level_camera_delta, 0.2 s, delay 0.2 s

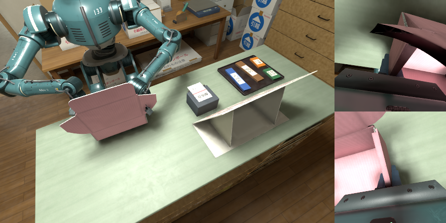R -381 648 420, 12 94 -32, -94 0 -35, 10. L -171 646 529, -14 93 33, -93 -1 -37, 9. Base. Camera 695, -5 80 60, 100 6 0

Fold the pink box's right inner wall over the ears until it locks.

R500500500499500500498 L500500500501500500498 B495518485
